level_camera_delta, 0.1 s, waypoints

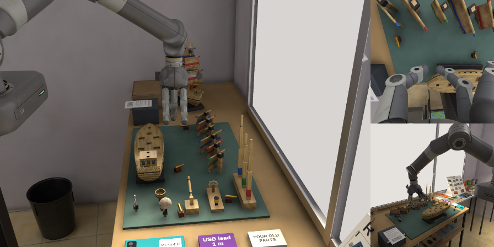R -62 534 1204, -6 99 -10, 9 -9 -99, 17, tips 0 -21 176, 30 124 158, 0 19 178, -30 125 157. Base. Camera 668, -1 43 90, 100 3 0

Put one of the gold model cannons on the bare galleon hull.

R515515549502498505502t500499500i500501499m500501500r500500500 B501500500
